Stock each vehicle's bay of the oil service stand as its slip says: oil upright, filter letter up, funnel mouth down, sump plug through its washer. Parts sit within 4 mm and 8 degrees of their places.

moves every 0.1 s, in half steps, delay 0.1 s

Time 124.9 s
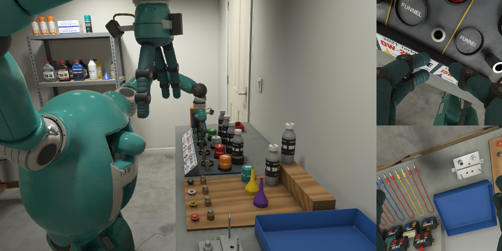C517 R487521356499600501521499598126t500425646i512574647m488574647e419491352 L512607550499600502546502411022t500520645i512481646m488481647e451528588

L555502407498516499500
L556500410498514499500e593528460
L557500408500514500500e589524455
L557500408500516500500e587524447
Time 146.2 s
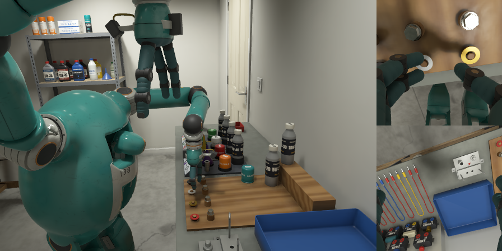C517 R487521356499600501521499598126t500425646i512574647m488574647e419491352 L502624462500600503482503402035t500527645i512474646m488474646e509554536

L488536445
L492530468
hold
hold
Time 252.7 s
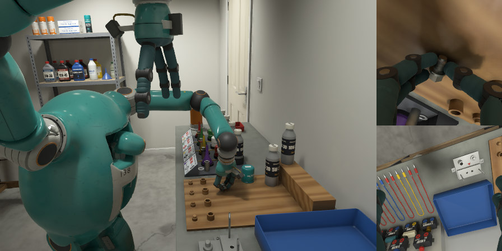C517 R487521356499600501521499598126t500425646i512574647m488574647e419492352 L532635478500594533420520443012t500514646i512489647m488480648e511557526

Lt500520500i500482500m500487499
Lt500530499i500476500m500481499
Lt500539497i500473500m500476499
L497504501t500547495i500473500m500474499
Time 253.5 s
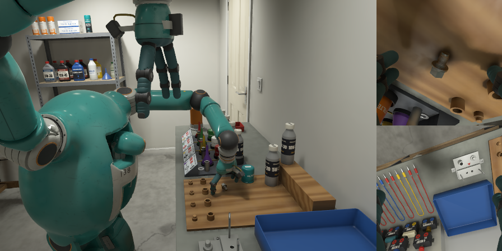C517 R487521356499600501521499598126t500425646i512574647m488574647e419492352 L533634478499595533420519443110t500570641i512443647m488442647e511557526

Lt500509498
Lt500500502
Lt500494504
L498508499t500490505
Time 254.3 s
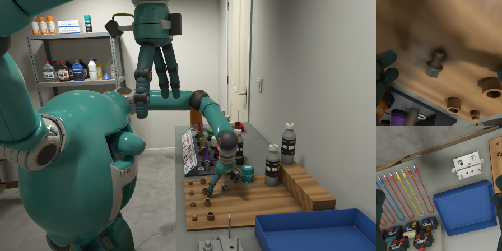C517 R487521356499600501521499598126t500425646i512574647m488574647e419492352 L532634477498595531420517443117t500576641i512442647m488442647e511557526

L500450519504498493500t500480504
L487438539503494495500t500495501
L479450558504486491500t500503500
L475466567504478486500t500505499
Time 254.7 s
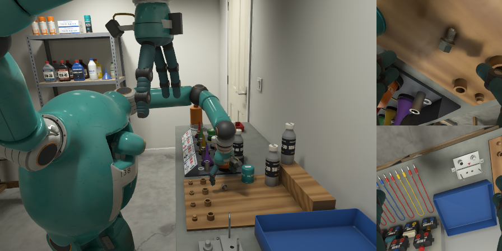C517 R487521356500600501521499598126t500425646i512574647m488574647e419492352 L530623485501594534424523439096t500556646i512442647m488442647e509550534

L476478570506470483500
L476482570508468481500e478474552
L474484569509468482500
L475484567509468482500
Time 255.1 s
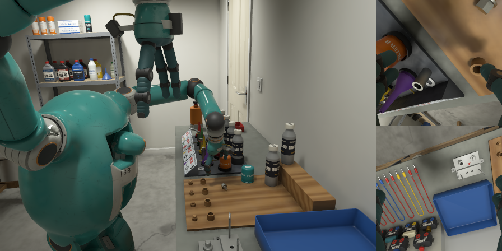C517 R487521356500600501521499598126t500425646i512574647m488574647e419492352 L525619498505592538440533427099t500559646i512442647m488442647e506546544

L474486569511466483500
L477486569513468484500
L476486570514468485500
L474486569514468485500
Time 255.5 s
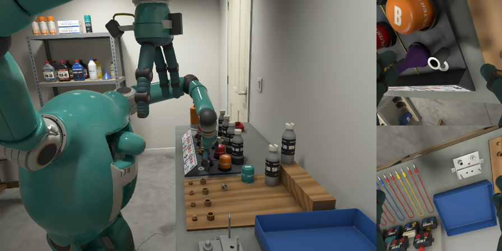C517 R487521356499600501521499598126t500425646i512574647m488574647e419491352 L520616513506588547464546419099t500559646i512442647m488442647e501542554

L475486567516468486500
L477486569518468488500
L478488567516468489500
L478490567518468490500e480480520
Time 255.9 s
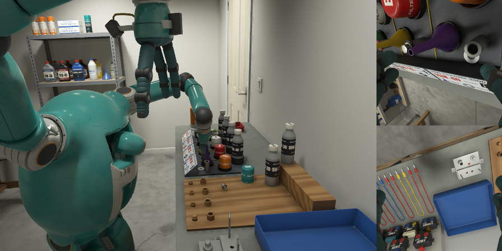C517 R487521356500600501521499598126t500425646i512574647m488574647e419491352 L514613528502582558489558419099t500559646i512442647m488442647e495540561

L479494562514474493500e479474517
L481500555508486495500e475482524
L484506540
L492502519502500501500
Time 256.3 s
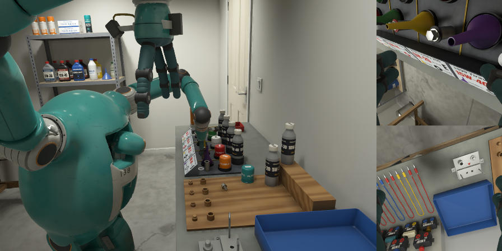C517 R487521356499600501521499598126t500425646i512574647m488574647e419491352 L510612541497577564504564423099t500559646i512442647m488442647e490536566

hold
hold
hold
L499518502
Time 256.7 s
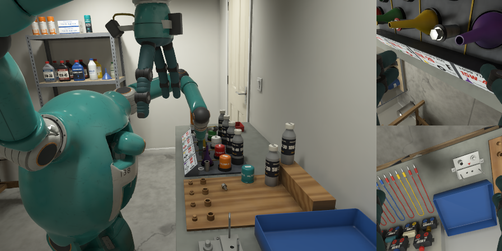C517 R487521356500600501521499598126t500425646i512574647m488574647e419492352 L509612542496576564504565424099t500559646i512442647m488442647e489536568

L500536504
L498546503
L499548502
L499544502
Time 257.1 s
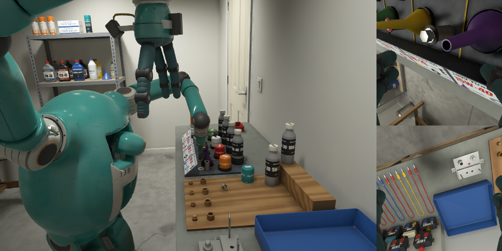C517 R487521356499600501521499598126t500425646i512574647m488574647e419492352 L509619543496576565504565424099t500559646i512442647m488442647e490539567

L500538500
L498528499
L499518497
L501510491
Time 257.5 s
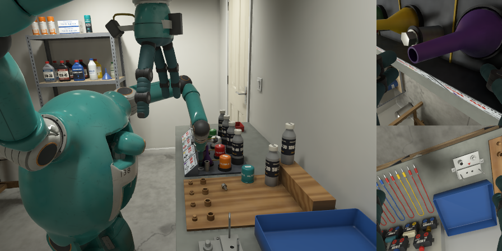C517 R487521356499600501521499598126t500425646i512574647m488574647e419492352 L509627543496576565504565424099t500559646i512442647m488442647e492544566

L501504484
L501500479
L501500477
L501500477t500502500
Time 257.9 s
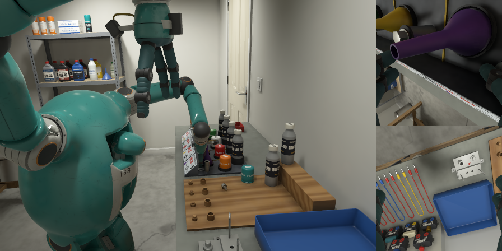C517 R487521356499600501521499598126t500425646i512574647m488574647e419492352 L509627539496576565504565424099t500558646i512442647m488442647e494545564

L502500478
L502500478
L500502478
L500502478
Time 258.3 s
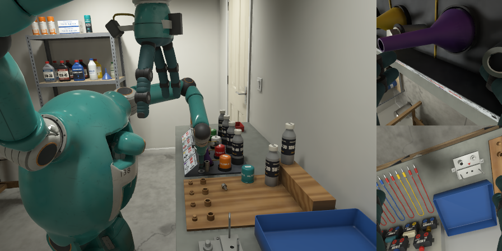C517 R487521356499600501521499598126t500425646i512574647m488574647e419492352 L510627535496576565504565424099t500558646i512442647m488442647e497546560

L501500479
Lt500503499
Lt500503499
Lt500503499
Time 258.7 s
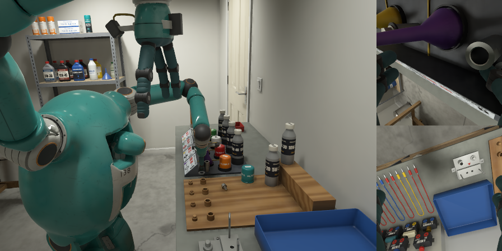C517 R487521356499600501521499598126t500425646i512574647m488574647e419492352 L510627531496576565504565424099t500558646i512442647m488442647e499547557

hold
L500502500
L499502497
L500502496t500503500
L500500496
L500500496
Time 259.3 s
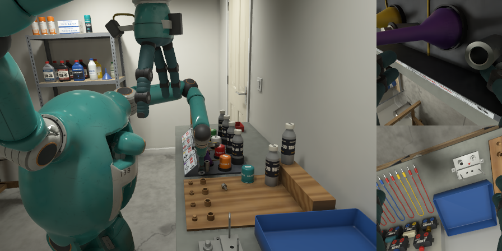C517 R487521356499600501521499598126t500425646i512574647m488574647e419492352 L510628531496576565504565424099t500558645i512442647m488442647e499547557

L500500496
hold
L500498500
L501490503t500504499
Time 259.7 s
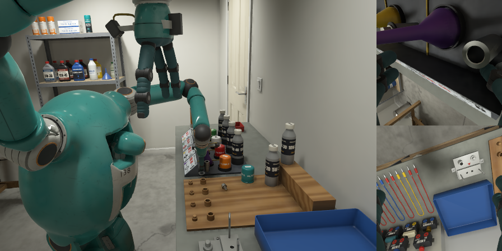C517 R487521356499600501521499598126t500425646i512574647m488574647e419492352 L510627531496576565504565424099t500559646i512442647m488442647e499547557

L501472503
L501454503t500499500e490466508
L500438500498498499500e487452508
L501430498497496498500t500497501e484442506
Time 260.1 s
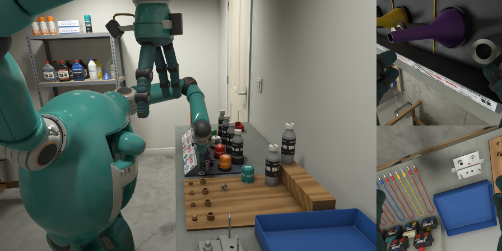C517 R487521356499600501521499598126t500425646i512574647m488574647e419492352 L510622531496576564504565424102t500562645i512442647m488442647e498544558

L500448496492488495500e482454512
L503470492485480493500t500499500
L502486489484476492500
L503488488483476489500
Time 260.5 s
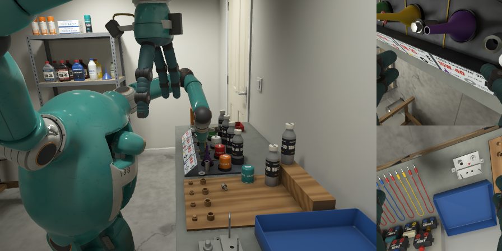C517 R487521356499600501521499598126t500425646i512574647m488574647e419491352 L510611530494581559513559420100t500559646i512442647m488442647e494535561

L503494485482476491500
L501498484482476491500
L502500482482476491500
L502502482482476491500
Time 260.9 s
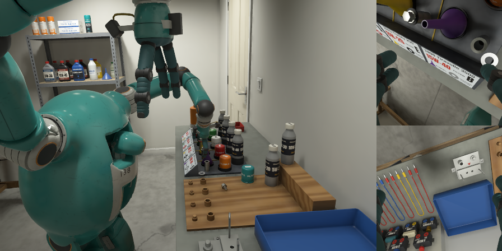C517 R487521356500600501521499598126t500425646i512574647m488574647e419491352 L510610526491588547531547417100t500559645i512442647m488442647e491533564

L501506484482476491500
L501506484484476492500
L501506484484476492500
L503506485483476489500
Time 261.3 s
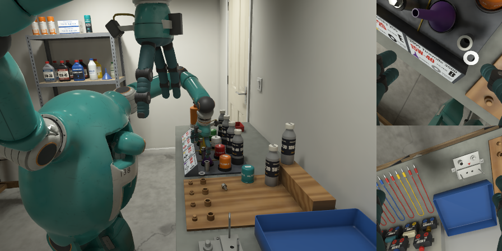C517 R487521356499600501521499598126t500425646i512574647m488574647e419491352 L510611522490594533548534419100t500559645i512442647m488442647e488533568

L501506484483478489500
L500506486482478491500
L500506486482476491500
L501506484482476491500
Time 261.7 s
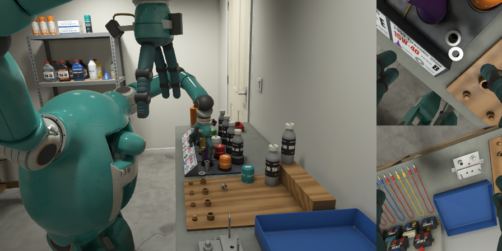C517 R487521356499600501521499598126t500425646i512574647m488574647e419491352 L511612518492598519564520426100t500559645i512442647m488442647e485533571

L501506484482478491500
L501506484482478491500
L500504486485480490500
L499504490488484492500
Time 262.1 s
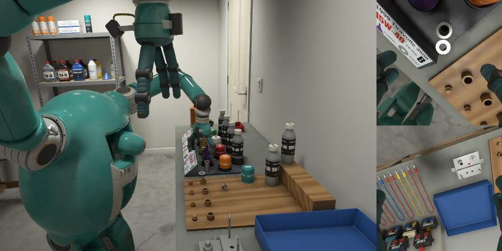C517 R487521356499600501521499598126t500425646i512574647m488574647e419491352 L511613515497600506577506436100t500559645i512442647m488442647e480533575

L499502494
L499500497498496499500
L501500498
hold
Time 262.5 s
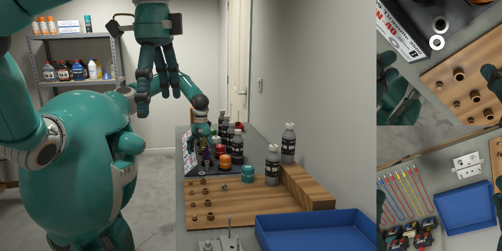C517 R487521356499600501521499598126t500425646i512574647m488574647e419491352 L511614513500600500582500442100t500559645i512442647m488442647e479533576

hold
Lt500502501i500497500m500498500
Lt500508501i500492500m500492500
Lt500512501i500487500m500487500
Lt500510500i500487499m500487499
Lt500508499
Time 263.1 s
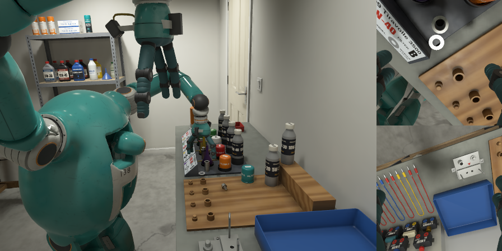C517 R487521356499600501521499598126t500425646i512574647m488574647e419491352 L511614513500600500582500442116t500567646i512434647m488434647e479533576

Li500497500
Lm500499500
hold
L500500500500498500500t500495500i500505500m500505500
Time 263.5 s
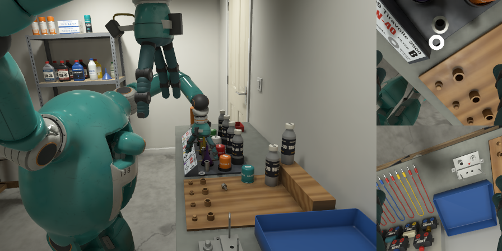C517 R487521356499600501521499598126t500425646i512574647m488574647e419491352 L511614513500600500582500442126t500575645i512426646m488426646e479533576

L500500500500486500500t500488500i500512500m500513500
L499500502500472500500t500488500i500512500m500512500
L499500502500464500500t500490500i500511500m500511500
L499500502500462500500t500493500i500511500m500512500
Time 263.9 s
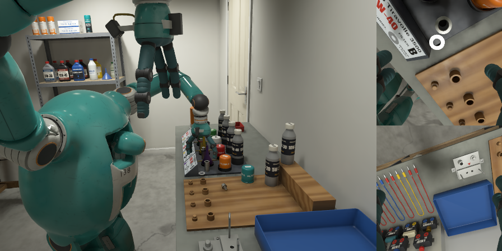C517 R487521356499600501521499598126t500425646i512574647m488574647e419491352 L511614513500600500589500454107t500563646i512438647m488439647e479534576

L500500500500462500500t500495500i500511500m500512500
L502500501500462500500t500495500i500511500m500512500
L502500501500464500500t500494499i500511497m500512495
L499500502500464500500t500492500i500511493m500512491
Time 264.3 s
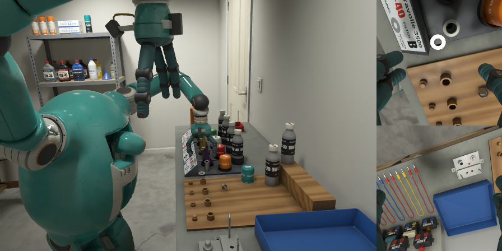C517 R487521356499600501521499598126t500425646i512574647m488574647e419491352 L511614513500600500598500481086t500556646i512452647m488453646e478534576

L499500502500464500500t500491500i500513487m500513485
L500500500500462500500t500491497i500512487m500511488
L500500500500462500500t500491493i500509491m500503493
L500500500500464500500t500491490i500503496m500503498
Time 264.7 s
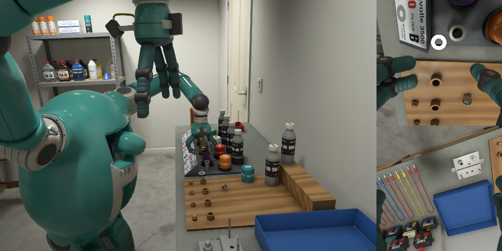C517 R487521356499600501521499598126t500425646i512574647m488574647e419491352 L511614514500600500600500508058t500545644i512469633m488470632e478534577

L499500502500464500500t500487487i500502499e498492499
L499500502500464500500t500490494m500501500
L502500501501464498500t500498503i500503499m500503499
L499502502500462500500t500504503i500501500m500501500
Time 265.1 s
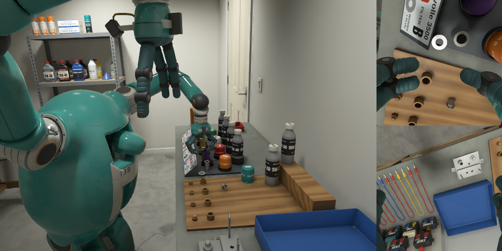C517 R487521356500600501521499598126t500425646i512574647m488574647e419491352 L511614514500600500594500535043t500531633i512471631m488471631e478533576

L500502500500462500500t500500496
L500504500500464500500t500497493i500499500
L500508500500464500500t500496495
L501510503500464500500t500501500i500501500m500501500
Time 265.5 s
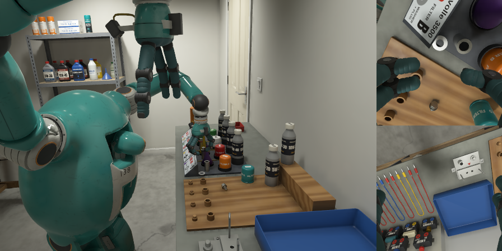C517 R487521356499600501521499598126t500425646i512574647m488574647e419491352 L511615514500600500579500562042t500531630i512472631m488472631e478534577

L501512503500462500500t500499500i500499500m500499500
L499514502500462500500i500499500
L500514500500464500500i500499500m500499500
L500514500501464498500
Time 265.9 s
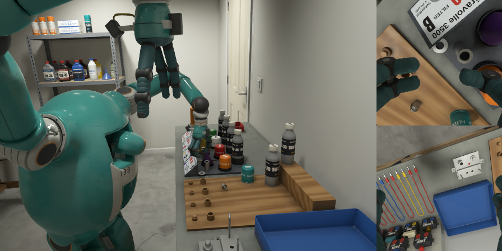C517 R487521356499600501521499598126t500425646i512574647m488574647e419491352 L511617514500600500561500579042t500530630i512471631m488471631e478535577

L500516500501464498500
L499516502500464500500
L499516502500464500500e504500498
L500514500500464500500
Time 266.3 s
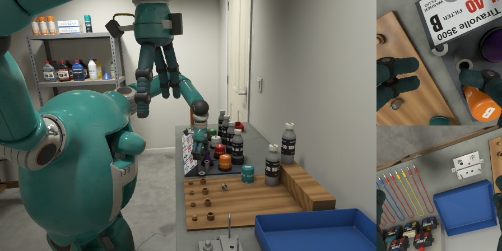C517 R487521356499600501521499598126t500425646i512574647m488574647e419491352 L511620515500600500538500593041t500530630i512471631m488471631e479536576

L500512500500462500500
L502512501500462500500
L499512502500464500500
L499510502500466500500
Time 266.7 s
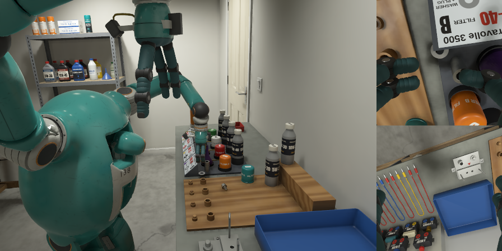C517 R487521356500600501521499598126t500425646i512574647m488574647e419492352 L511623515500600500511500599041t500530630i512471631m488471631e480537576

L500506500498478499500
hold
hold
L497516501
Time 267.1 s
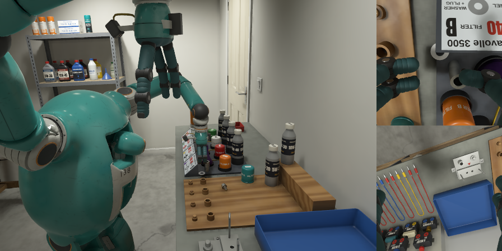C517 R487521356499600501521499598126t500425646i512574647m488574647e419492352 L511624515500600500498500600041t500530630i512471631m488471631e480537576

L496530502
L499540502
L500544500
L498544499
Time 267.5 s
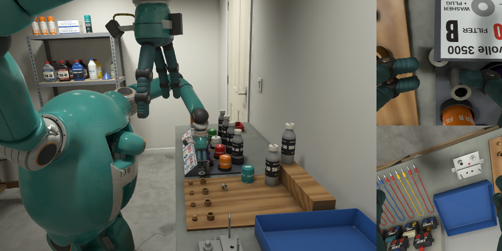C517 R487521356499600501521499598126t500425646i512574647m488574647e419492352 L511631515500600500498500600041t500530630i512471631m488471631e481540576

L500540500e514514490
L500530500
L500520500
L500516500
